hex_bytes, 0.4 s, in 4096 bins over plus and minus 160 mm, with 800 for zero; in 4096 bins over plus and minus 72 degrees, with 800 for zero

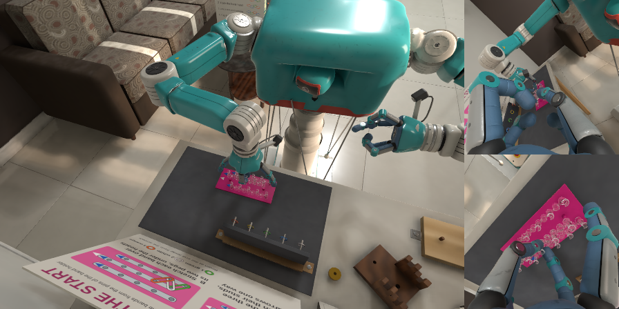R 3 600 369, 0 100 1, -34 1 -94, 1, tips 0 -6 123, 75 0 122, 0 8 123, -76 0 122. L 267 467 406, -92 16 36, 36 -6 93, 6, tips 0 0 123, 19 0 91, 0 -19 91, -19 0 91. Base. Camera 649, -5 80 60, 100 6 0

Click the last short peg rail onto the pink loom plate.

80B801869800800800FFF800800800800800800800800800800800800800800800800800800F40800800800800800800800800800800800800800800800
